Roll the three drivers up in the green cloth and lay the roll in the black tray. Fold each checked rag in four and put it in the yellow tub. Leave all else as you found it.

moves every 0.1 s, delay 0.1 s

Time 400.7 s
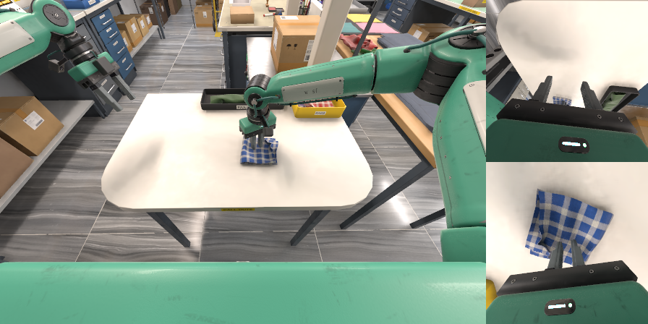C553 R517619363503600501409504459023e597532328 L415579372537592486517508598059e360539293 E500552

R505501501500500500507
R506501501
R505501501500500500507
R505501501
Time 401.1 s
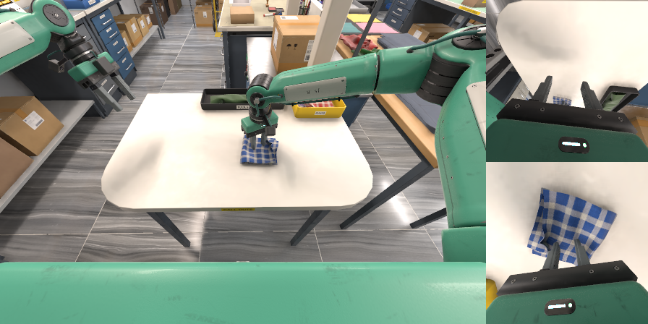C553 R519619364503600501409503459037e599532328 L415579372537592486517508598059e360539293 E500552

R505501501500500500507
R506501501
R505501501500500500506
R505501501
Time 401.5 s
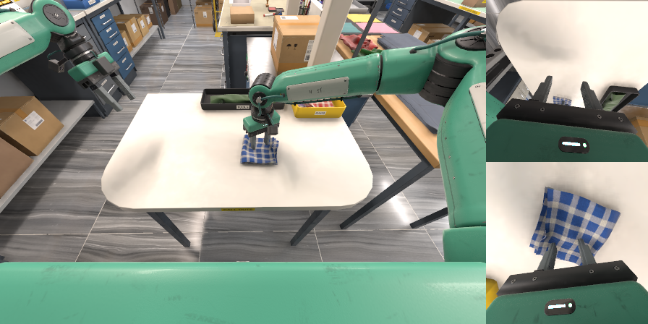C553 R520619364503600501409503459049e600533327 L415579372537592486517508598059e360539293 E500552

R505501501501500499507
R506501501
R505501500500500500507
R506501501
